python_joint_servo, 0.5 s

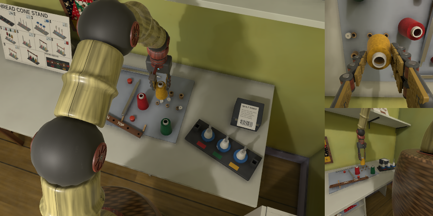R joints 21 34 32 77 1 36 -1, 622 -229 991, 1 0 -100, 36 93 1, 43. Torso joints 412. Base. Camera -16 -197 1931, 49 -2 -87, -13 -99 -4
arm.servo_j([0.375, 0.597, 0.562, 1.346, 0.013, 0.623, -0.020])
arm.gripper.move(0.043)
torso.move(0.412)
base.move(0.000, 0.000, 0.000)

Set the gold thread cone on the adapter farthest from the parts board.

arm.servo_j([0.556, 0.432, 0.600, 1.505, 0.009, 0.602, -0.099])
arm.gripper.move(0.035)
